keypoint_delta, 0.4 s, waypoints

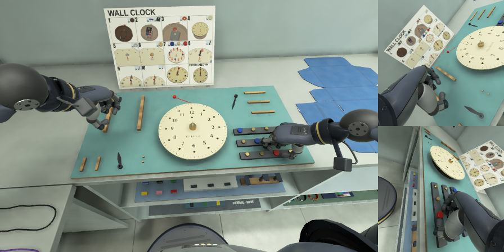R 279 497 262, 0 100 0, -88 0 48, 14, tips 17 26 107, 17 67 108, 7 44 74, -10 40 66, -22 39 60. L -220 379 305, 0 100 0, -36 0 -93, 11, tips 17 -29 107, 18 -65 108, 7 -44 74, -10 -41 66, -21 -39 60. Camera 518, 0 80 60, 100 0 0

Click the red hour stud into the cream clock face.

R500501500492500504508500496t501505500i501491500m500500500r500500499l500500500 L500500500498500496502500504t501500500i500500500m500500500r500500500l500500500
